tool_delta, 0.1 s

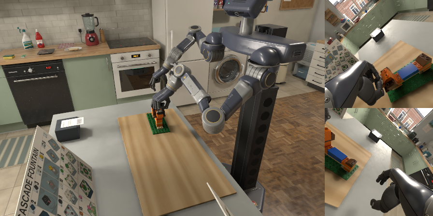R -35 568 1323, 0 100 0, -97 0 -23, 51, tips 15 14 124, 24 80 126, 6 79 125, -10 40 66, -21 39 59. L -26 572 1031, 0 100 0, 97 0 22, 0, tips 18 -36 106, 19 -57 108, 7 -43 74, -10 -40 66, -21 -39 60. Base. Camera 699, -1 47 88, 100 3 0

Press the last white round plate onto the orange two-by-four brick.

R500500500t500500500i500500500m500500500r500500500l500500500 L500499507t500499500i500505500m500500500r500500499l501500499 B500500500
